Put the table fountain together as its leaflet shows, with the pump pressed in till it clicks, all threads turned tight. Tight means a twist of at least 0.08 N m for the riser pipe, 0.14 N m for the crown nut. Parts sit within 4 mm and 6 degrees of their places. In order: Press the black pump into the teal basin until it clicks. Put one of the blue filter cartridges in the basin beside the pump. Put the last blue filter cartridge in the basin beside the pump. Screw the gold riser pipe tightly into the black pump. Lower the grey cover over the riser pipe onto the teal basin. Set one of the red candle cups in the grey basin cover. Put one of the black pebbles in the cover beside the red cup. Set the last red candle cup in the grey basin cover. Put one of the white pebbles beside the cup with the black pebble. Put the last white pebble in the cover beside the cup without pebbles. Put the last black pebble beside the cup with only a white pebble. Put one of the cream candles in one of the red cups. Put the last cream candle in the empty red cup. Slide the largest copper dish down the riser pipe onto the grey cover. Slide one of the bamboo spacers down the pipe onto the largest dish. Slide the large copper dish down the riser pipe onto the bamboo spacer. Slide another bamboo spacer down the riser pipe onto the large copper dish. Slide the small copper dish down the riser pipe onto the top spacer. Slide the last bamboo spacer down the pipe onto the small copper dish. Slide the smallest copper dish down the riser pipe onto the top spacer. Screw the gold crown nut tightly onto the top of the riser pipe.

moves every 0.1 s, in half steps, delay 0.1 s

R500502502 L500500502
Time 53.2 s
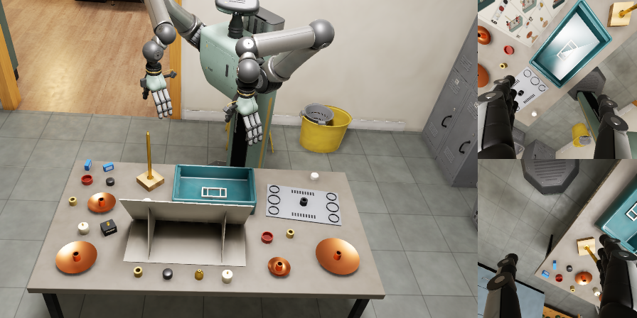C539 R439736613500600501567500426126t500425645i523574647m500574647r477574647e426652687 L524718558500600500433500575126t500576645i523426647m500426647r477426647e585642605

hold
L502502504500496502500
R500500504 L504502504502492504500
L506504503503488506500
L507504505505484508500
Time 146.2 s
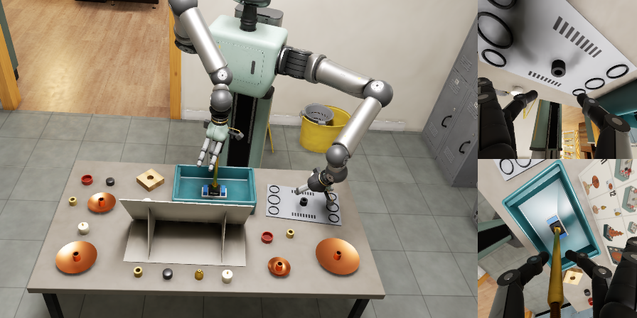C539 R505746557501600501461501408024t500478645i523602630m500520647r477602630e466628609 L597781553480586547409501459063t500541645i523400631m500460647r477398629e641679576

R499502503500506500500m500495500
R499500503500506500500t500505500m500495500
R499500503498506501500t500505500m500495500
R499502503498506501500t500505500m500495500
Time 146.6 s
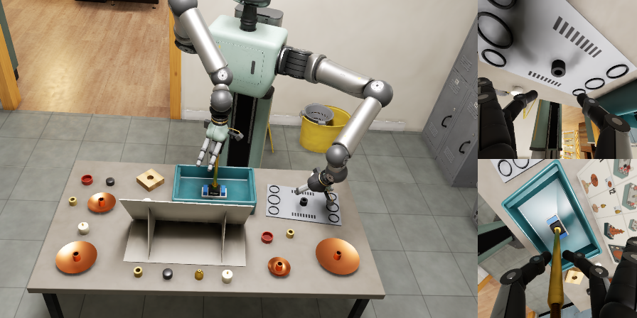C539 R505746557500600501458501409014t500483645i523602630m500514647r477602630e466628609 L597781553480586547409501459063t500541645i523400631m500460647r477398629e641679576

R499502503500506500500t500499500m500494500
R498502501500512500500t500504498m500492497
R498502501500546500500t500512495i500497502m500481491r500497503
R499502503500584500500t500520491i500494505m500473484r500494505
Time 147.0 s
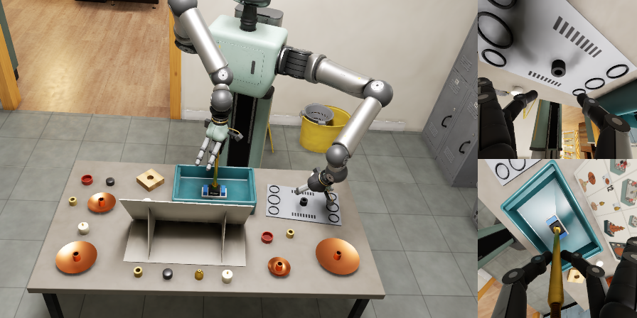C539 R505746557500600500449500414010t500483645i523602630m500511647r477602630e464629608 L597781553480586547409501459063t500541645i523400631m500460647r477398629e641679576

R499500503499604498500t500521490i500494505m500471483r500494505
R500500504499608498500t500521490i500494505m500471483r500494505
R500500504500608500500i500494505r500494505
R499500503500606500500i500493505r500493505
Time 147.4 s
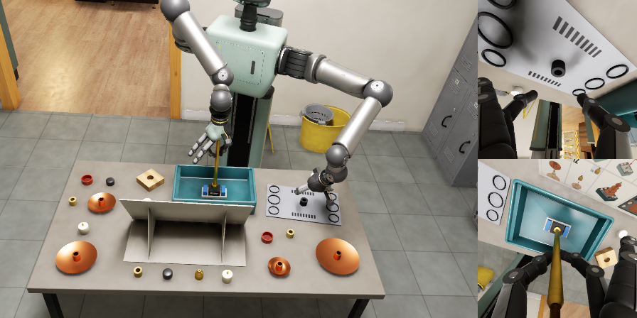C539 R504746557501600500404501472008t500485644i523595635m500510646r477596635e458633605 L597781553480586547409501459063t500541645i523400631m500460647r477398629e641679576

R499500503500608500500i500493504
R499500503500606500500
R499500503500608500500i500495503r500496502
R501500502500608500500i500493504r500496502e483522488
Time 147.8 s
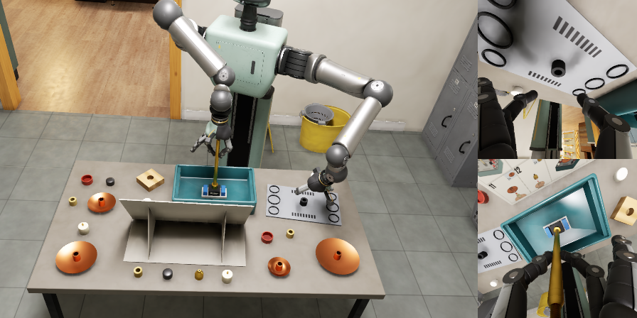C539 R504746558500600500413500549008t500485644i523587640m500511646r477589640e452639601 L597781553480586547409501459063t500541645i523400631m500460647r477398629e641679576

R501500502500608500500r500496502
R499500503500608500500i500496502r500495503
R499500503500608500500
R501502502500606500500i500498501r500496502e489522490
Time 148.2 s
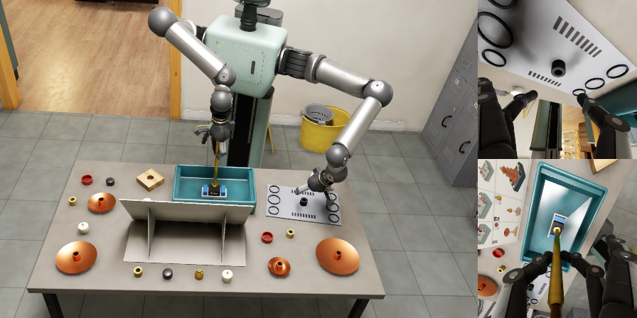C539 R505746558500600501486499599007t500485644i523581644m500511646r477583643e449645598 L597781553480586547409501459063t500541645i523400631m500460647r477398629e641679576

R501502502500606500500
R501500502500606500500
R499502503500608500500r500498500
R501502502500608500500e491522491
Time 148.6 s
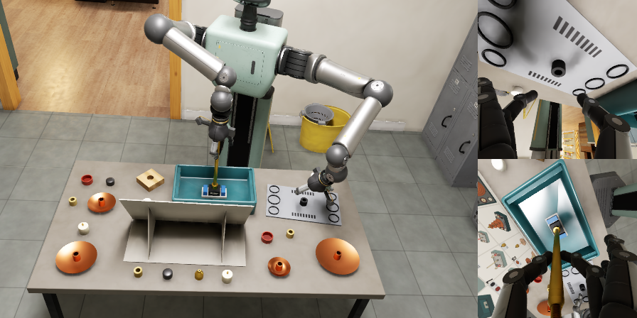C539 R505746557500600501552499585007t500485644i523580645m500511646r477580644e446650596 L597781553480586547409501459063t500541645i523400631m500460647r477398629e641679576

R501500502500606500500i500499500r500498501e502502499
R499500503500606500500e502500499
R499500503500608500500e502500499
R499502503500608500500i500499500e502500499
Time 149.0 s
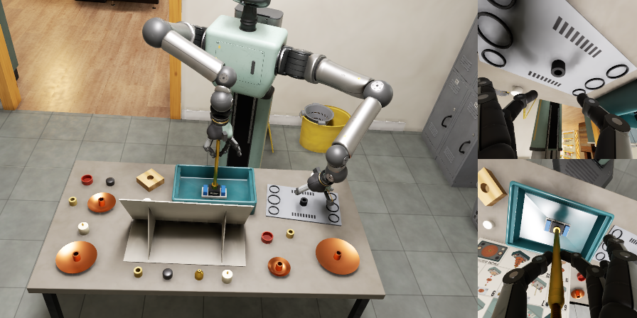C539 R505746557500600501598500522007t500485644i523579645m500511646r477578645e446651596 L597781553480586547409501459063t500541645i523400631m500460647r477398629e641679576

R499500503500606500500e504498500
R499500503500608500500e503498501
R499502503500608500500e499504498
R499500503500608500500e502500499
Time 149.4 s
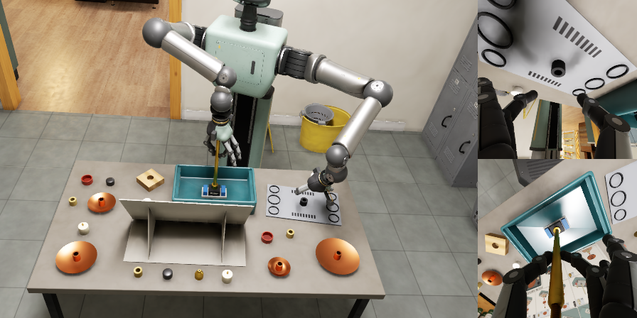C539 R505747557500600500584500445007t500485644i523578645m500511646r477578645e446651596 L597781553480586547409501459063t500541645i523400631m500460647r477398629e641679576

R499500503500606500500
R499500503500600500500e493516494
R499500503500564500500
R499500503500524500500
